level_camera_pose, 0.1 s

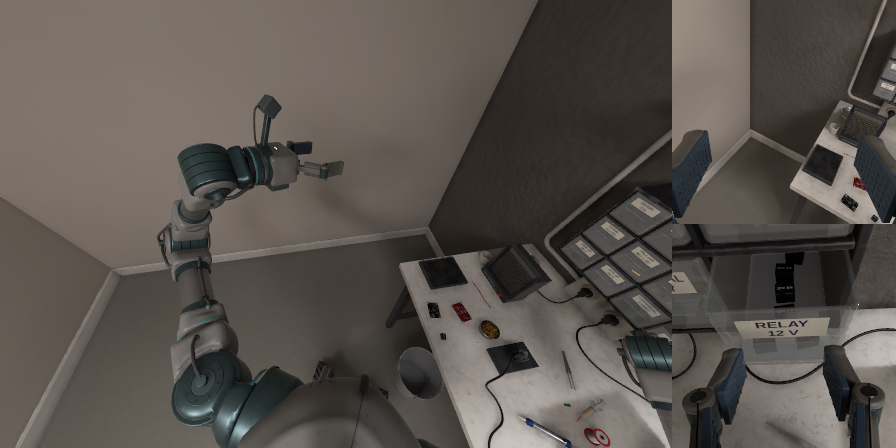R 823 650 127, 80 58 16, 18 3 -98, 56. L -22 262 404, 77 26 58, 61 -7 -79, 96. Base. Camera 906, 0 76 65, 100 0 0
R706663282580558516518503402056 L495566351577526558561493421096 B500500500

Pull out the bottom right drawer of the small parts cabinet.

R698663279580559516518502402050 L495565351577525558561493421096
